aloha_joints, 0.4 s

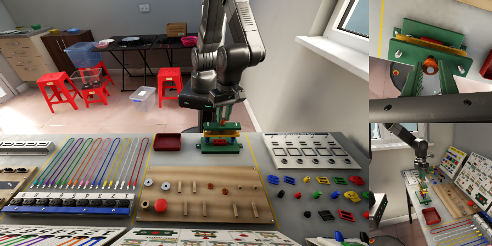R joints -34 28 103 0 49 -3, 423 167 922, 0 0 -100, 61 -80 0, 23. Torso joints 435. Base. Camera 929 207 1318, -71 -28 -64, -33 94 -5
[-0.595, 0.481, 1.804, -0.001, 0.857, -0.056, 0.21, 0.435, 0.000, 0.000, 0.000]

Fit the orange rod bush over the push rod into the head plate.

[-0.594, 0.523, 1.827, -0.001, 0.789, -0.056, 0.00, 0.435, 0.000, 0.000, 0.000]
